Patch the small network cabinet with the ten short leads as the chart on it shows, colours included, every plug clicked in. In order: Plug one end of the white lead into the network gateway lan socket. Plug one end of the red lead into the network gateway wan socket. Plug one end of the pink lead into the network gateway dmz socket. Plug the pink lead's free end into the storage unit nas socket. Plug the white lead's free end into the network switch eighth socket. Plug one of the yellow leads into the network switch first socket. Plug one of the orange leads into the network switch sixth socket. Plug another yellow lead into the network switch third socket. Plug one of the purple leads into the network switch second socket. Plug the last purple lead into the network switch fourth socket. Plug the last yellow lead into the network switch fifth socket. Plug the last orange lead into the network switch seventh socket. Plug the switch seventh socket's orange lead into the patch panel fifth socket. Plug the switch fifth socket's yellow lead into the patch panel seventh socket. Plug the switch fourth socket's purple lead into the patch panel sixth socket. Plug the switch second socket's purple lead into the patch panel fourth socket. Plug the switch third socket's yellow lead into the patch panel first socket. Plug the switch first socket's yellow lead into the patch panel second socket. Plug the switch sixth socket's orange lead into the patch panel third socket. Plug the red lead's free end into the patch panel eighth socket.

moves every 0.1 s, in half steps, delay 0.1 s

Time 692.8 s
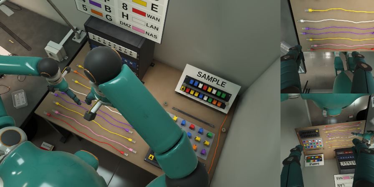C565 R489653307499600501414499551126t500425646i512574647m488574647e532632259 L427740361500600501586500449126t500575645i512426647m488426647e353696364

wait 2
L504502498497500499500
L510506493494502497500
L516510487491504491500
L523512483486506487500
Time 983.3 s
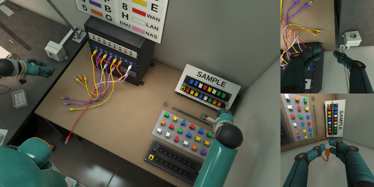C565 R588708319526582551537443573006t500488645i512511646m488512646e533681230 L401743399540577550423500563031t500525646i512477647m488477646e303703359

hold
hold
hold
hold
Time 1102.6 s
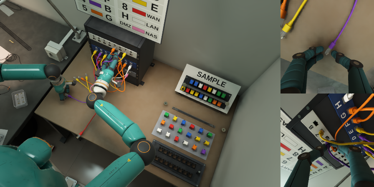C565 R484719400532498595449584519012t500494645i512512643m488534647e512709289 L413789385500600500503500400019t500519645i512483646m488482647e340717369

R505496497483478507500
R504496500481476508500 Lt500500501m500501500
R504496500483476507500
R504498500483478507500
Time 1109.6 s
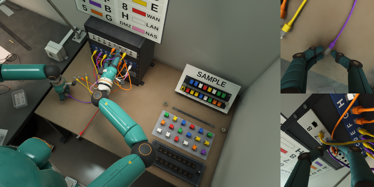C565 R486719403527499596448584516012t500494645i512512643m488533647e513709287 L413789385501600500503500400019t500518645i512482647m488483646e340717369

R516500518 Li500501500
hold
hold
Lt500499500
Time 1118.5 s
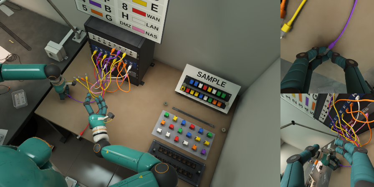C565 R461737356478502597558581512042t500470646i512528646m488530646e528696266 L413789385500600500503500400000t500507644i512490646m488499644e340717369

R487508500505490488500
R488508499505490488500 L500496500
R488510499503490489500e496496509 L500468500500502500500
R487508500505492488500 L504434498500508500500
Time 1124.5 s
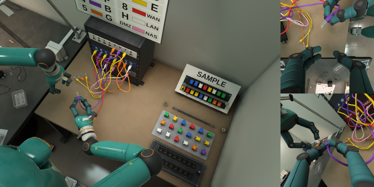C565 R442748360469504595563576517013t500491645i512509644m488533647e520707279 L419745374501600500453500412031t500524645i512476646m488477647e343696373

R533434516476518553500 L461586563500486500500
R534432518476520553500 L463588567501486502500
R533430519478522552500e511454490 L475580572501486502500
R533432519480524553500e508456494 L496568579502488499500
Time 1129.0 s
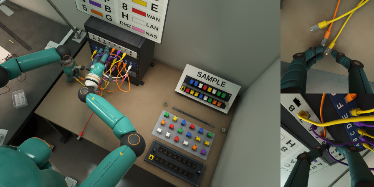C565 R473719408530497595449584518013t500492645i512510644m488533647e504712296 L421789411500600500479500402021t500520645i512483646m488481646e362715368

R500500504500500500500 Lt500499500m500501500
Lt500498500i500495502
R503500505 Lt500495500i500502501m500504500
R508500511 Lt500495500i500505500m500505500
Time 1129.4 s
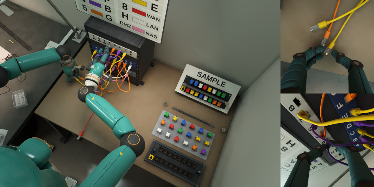C565 R473719408531497595449584519013t500492645i512510644m488533647e503712296 L421789411500600500479500402020t500520646i512483647m488481646e362715368

R514500518 L500502500t500495500i500505500
R514500518 Lt500494500i500506500m500505500
R516500517 Lt500495500i500506500m500505500
Lt500495500i500506500m500505500
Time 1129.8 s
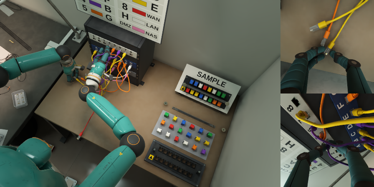C565 R474719409530497595449584518013t500492645i512510644m488533647e503712296 L421789411500600500479500402010t500514646i512488647m488486646e362715368

Li500501500m500505500
Lt500500499i500501499m500505500
Lm500505500
Lt500495498i500505498m500502499
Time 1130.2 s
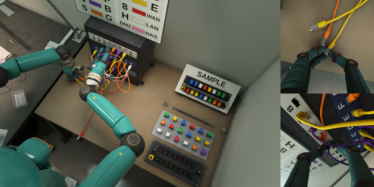C565 R475719409530497595449584518012t500492645i512510644m488533647e503712296 L421789411500600500479500402003t500511646i512489647m488493647e362715368

R511502517 Lt500489496i500509497m500504497
R510502519 Lt500485494i500513495m500507496
R512502523 Li500514494m500507496
R516504526 Li500515494
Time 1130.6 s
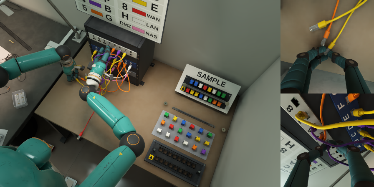C565 R474720410530497595449584518012t500492645i512510643m488533647e503712297 L421789411500600500479500402000t500507644i512489647m488497644e362715368

R518504526 Lt500490495
R519502528
R520502526
R520502526
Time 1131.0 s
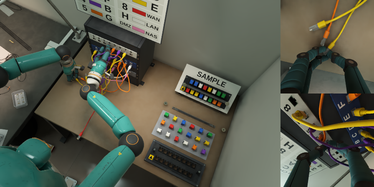C565 R475720411530497595449584518012t500493644i512511643m488533647e502712297 L421789411500600500479500402000t500507644i512489647m488498644e362715368

hold
R519502524
R510500511
R502500499e504494500
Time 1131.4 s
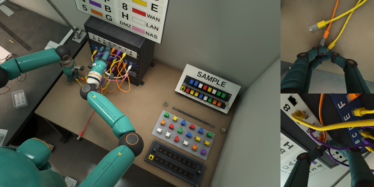C565 R475720411530497595449584518012t500493644i512511643m488533647e503712297 L421789411500600500479500402000t500507644i512489647m488498644e362715368

R496500493e504494500
R495498491
R496498493 L498502501500498500500
hold
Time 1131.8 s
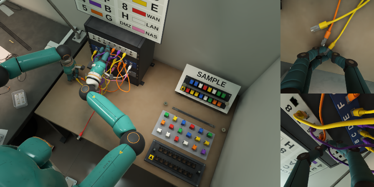C565 R474720410531497595449584519012t500492645i512511644m488533647e503711297 L421789411500600500479500402000t500507644i512490647m488498644e362715369

hold
hold
Rt500497499i500500499m500485500
Rt500473500i500521503m500492500
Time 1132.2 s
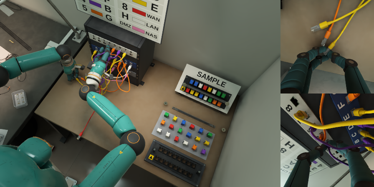C565 R474720410531497595449584519012t500492645i512511644m488531647e503711297 L421789411501600500480500402000t500507644i512490647m488498644e362715368

Rt500469498i500525502
R496502497t500478499i500523501m500503499
Rt500496500i500506500m500504500
Rt500504501i500497500m500504500
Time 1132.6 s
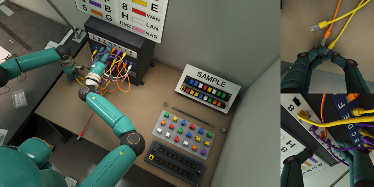C565 R474719409530497595450584519048t500465644i512535647m488527647e503711297 L421789411500600500480500402000t500507644i512490647m488498644e362715368

Rm500503500
hold
Rm500502500
hold
R497500495499500498500
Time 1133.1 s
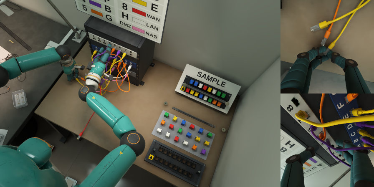C565 R474720409530497595449584519043t500469645i512530647m488529647e503711297 L421789411501600500480500402000t500507644i512490647m488498644e362715368

R487500471493500486500
R478500449487500471500
R479502450480500457500 Lt500490496
R489506461475500448500
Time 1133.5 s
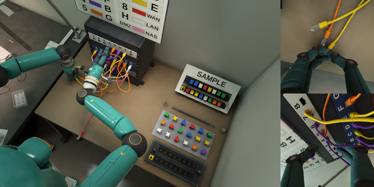C565 R471720403530499595459590514043t500470645i512529647m488530647e506709295 L421789411501600500480500402000t500507644i512490647m488498644e362715368

R494508467470500443500
R496508466470500443500m500499500e505444504
R503504462472500442500
R509504457473500444500
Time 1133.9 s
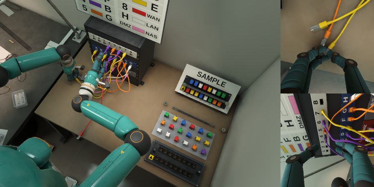C565 R469721395531506595499600493043t500470645i512529647m488530647e508699295 L421789411501600500480500402000t500507645i512490647m488498644e362715368

R514504445477500456500
R513504434486500473500 L498500496
R511502422502502508500 L488482477
R511502413520502542500 L476466454t500491496i500516492
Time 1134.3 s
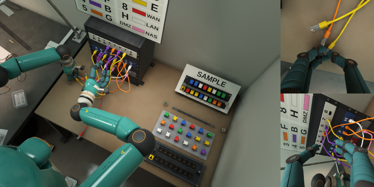C565 R472722381534511593530593478043t500470645i512529647m488529647e514691290 L421788410500600500480500402000t500507645i512490647m488498644e359714369

R510500402529500555500 L463466429
R505506402527496551500e543544432 L455474410
R491522426513482516500e533522447 L456464412498504501500
R474538455501468477500e523502461 L471446423498508501500e445470504
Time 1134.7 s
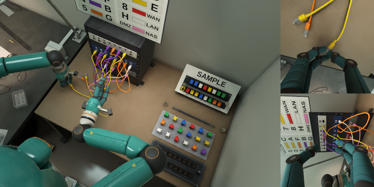C565 R473723362530506595498600494043t500470645i512529647m488529647e521699279 L414782397500600500480500402000t500507645i512490647m488498644e344713370

R466544473497462456500 L508436437498516501500e489466506
R465544480499462451500 L546430446498522501500e531468508
R466546482501462450500 L569432446498524501500
R468544483503462449500 L573434446498524501500
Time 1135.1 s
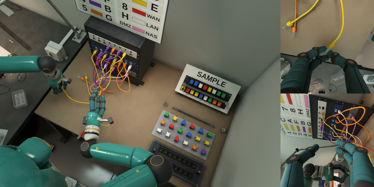C565 R465733354502502600530595498043t500470645i512529647m488529647e526698272 L416767381500600500467500406000t500507645i512490647m488498644e344705372

R469538484505464454500 L573434446498526501500
R471534488508468460500 L570438448498524501500
R472526494510470463500 L561446457499520498500
R473522500511472465500 L548458466499516498500
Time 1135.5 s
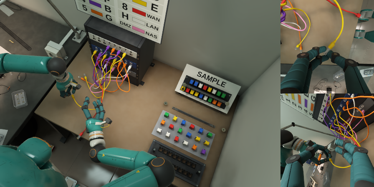C565 R457741351477501597559580514043t500470645i512529647m488529647e526697271 L432753369500600500450499413000t500507645i512490647m488498644e359700372

R473516509512474467500 L526478482
R473510514513474468500e490484523 L508494494500502500500
R475506517513476473500
R479502520511482478500
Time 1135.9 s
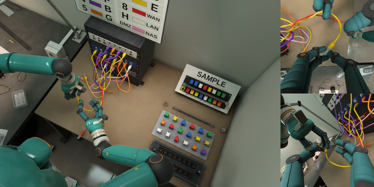C565 R452744353460500592571563531043t500470645i512529647m488529647e525695273 L437749365500600500446500416000t500507645i512490647m488498644e362699372

R489500513507490487500
hold
hold
R487514498497504506500t500504500i500496500m500496500
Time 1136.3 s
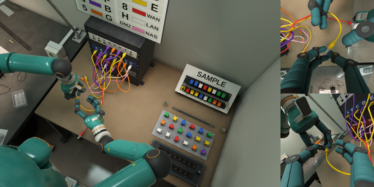C565 R449744356452500588574553541043t500470645i512529647m488529647e523694276 L437749365500600500446500416000t500507645i512490647m488498644e362699372

R472528494493510513500t500511500i500488500m500488500 L500500500
R465536494492512515500t500511500
R465534498494512514500t500508498i500494498m500494498
R472524515496508509500t500502500i500497500m500497500
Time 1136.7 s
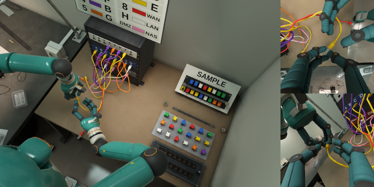C565 R443750355458500591572561533023t500479645i512520647m488519647e520704281 L437749365500600500446500416000t500507645i512490647m488498644e362699372

R478510527t500506498i500494498m500494498e476512528 Li500517492
R487502523498500501500t500518493i500485495m500485495
Rt500502500i500499500m500498500
Rt500509497i500492498m500492498
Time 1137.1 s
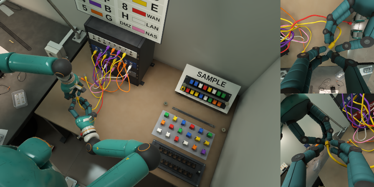C565 R439752359460500592571564531004t500490642i512511644m488510643e516706284 L437749365500600500446500416000t500507645i512490647m488498644e362699372

Rt500491504i500506503m500507503
Rt500490504m500506502
Rt500489504i500507502
Rt500494502i500503501
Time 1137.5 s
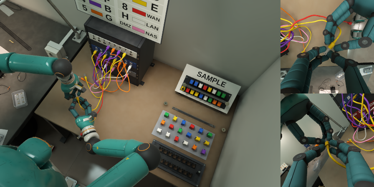C565 R439752359460500592571564531013t500484645i512515646m488513645e517706284 L437749365500600500446500416000t500507645i512490647m488498644e362699372

Ri500501500
R498500501503502501500i500499500
R497504504514506506500
R496506505525508509500t500498501
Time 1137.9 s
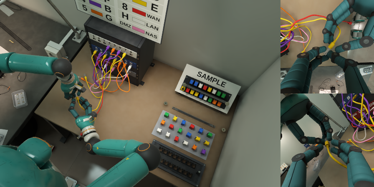C565 R439752359461498592570564531019t500481646i512518647m488516646e516709284 L437749365500600500446500416000t500507645i512490647m488498643e362698372

R497506504519506506500
R498500501508502503500
hold
Rt500499500
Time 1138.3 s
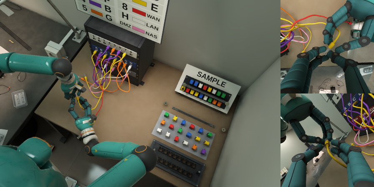C565 R439753359464486592569562536019t500480646i512517647m488516646e514715284 L437749365500600500446500416000t500507645i512490647m488498643e362698372

Rt500510500i500491500m500510501
Rt500518495i500478490m500516500
Rt500517495i500478490m500515500
Rt500512496i500479489
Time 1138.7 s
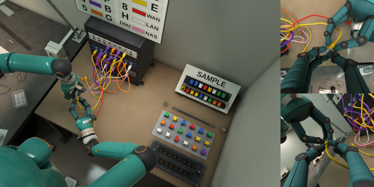C565 R439753359464486592569563536011t500489645i512509645m488527647e514715284 L437749365500600499446500416000t500507645i512490647m488498643e362699372

Rt500518492i500479488
Rt500519491
Rt500518491
Ri500478488
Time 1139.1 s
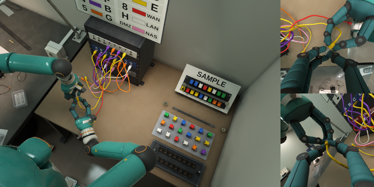C565 R439753359464486592569563536013t500491645i512510645m488533646e514715284 L437749365500600500446500416000t500507645i512490647m488498643e362699372

Rt500516492 Lt500492497i500518491m500503499
hold
hold
Lt500495498i500509496m500501499
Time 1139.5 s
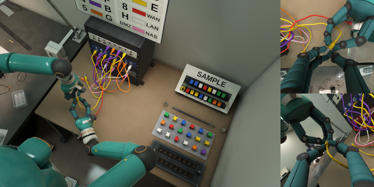C565 R439753359464486592569563536013t500492645i512510645m488533646e514715284 L437749365500600500446500416000t500508645i512491647m488499644e362699372

Lt500499500i500500501m500499500
Lt500501500i500498500m500498500
Lt500503500i500498500m500497500
Lt500504499i500497499m500496500
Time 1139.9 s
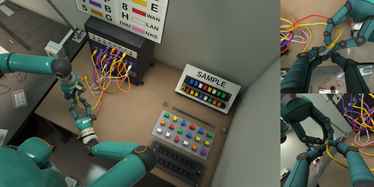C565 R439753359464486592569563536013t500492645i512510645m488533646e514715284 L437749365500600500446500416000t500509645i512488648m488497644e362699372

Lt500509500i500493499m500490501
Lt500517500i500486499m500483502
Lt500519500i500490499m500484502
Lt500516500i500494500m500489502
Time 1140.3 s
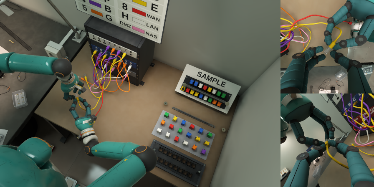C565 R439753359464486592569563536013t500492645i512510645m488533646e514715284 L437749365500600500446500416026t500523645i512477646m488483645e362699372

Lt500510500i500499500m500494501
L500482500t500502500
L500450500t500495500
R500500500 L479442511500502500500t500493500
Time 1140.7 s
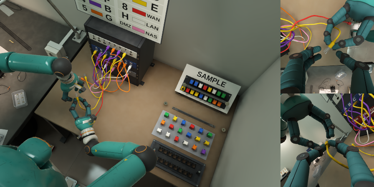C565 R439753359464486592569563536013t500492645i512510645m488533646e514715284 L437746365500600499446500416038t500531645i512476646m488477646e362698372

L442462531502506499500
R499490507493504508500 L421486539506518499500e419484509
R499466519483508523500 L433498531513538495500
R498446526475512538500 L449504522520552494500
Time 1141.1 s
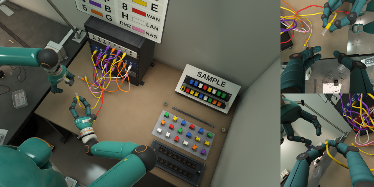C565 R439751360467488593567567532013t500492645i512510645m488533646e514714284 L425739371502600503437504422031t500525645i512476646m488477646e352693373

R499434532470516547500e498468514 L457506520521556493500
R498432535471518552500e494466519 L457506520522556495500
R497430538473520552500 L454506520523556497500
R497430538474522554500 L457506520526556498500
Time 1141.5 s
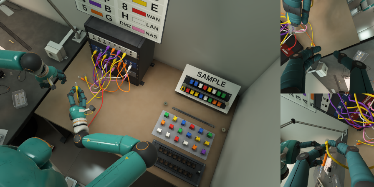C565 R439737368481498598540591509013t500492645i512510645m488533646e514708287 L415740376511598518412518457031t500525645i512476646m488477646e336692372

R498432535476524553500 L459506521527554499500
R498434535479524554500 L465506527528554501500
R497436538481526555500 L474506536529552503500
R503450544483528554500 L479506542530552505500
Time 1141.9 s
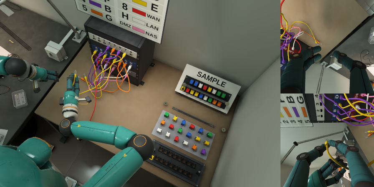C565 R439721377498512599493599488013t500492645i512510645m488533646e509703293 L406741384523591534403522505031t500525645i512476646m488477646e318691368

R513470554486530555500 L480508544531552507500
R522488563489530553500e467516524 L480508544532550506500
R527498569491530552500 L482508543533550507500
R532500578493524542500 L485506540531544508500
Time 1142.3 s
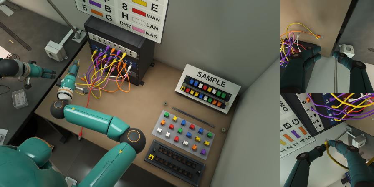C565 R443717390513523597452586486013t500492645i512510645m488533646e502706299 L402742394534583545412511546031t500525645i512476646m488477646e308689363

R536504590497514524500 L486508534528536506500
R538502591 L490504523520526503500
R534502582 L494502510
R527500565500500500500 L498500501503502501500
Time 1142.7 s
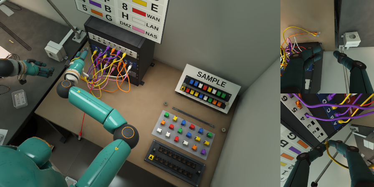C565 R451717409517526595441580488013t500492645i512510645m488533646e497706303 L400743399540577550422500563031t500525645i512476646m488477646e303689360

R520500546
R512500528
R504500512
hold
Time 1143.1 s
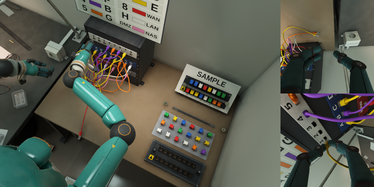C565 R454718416516526595441580488013t500492645i512510645m488533646e494705305 L400743399540577550422500563031t500525645i512476646m488477646e303689360

hold
hold
hold
R503504505502500499500
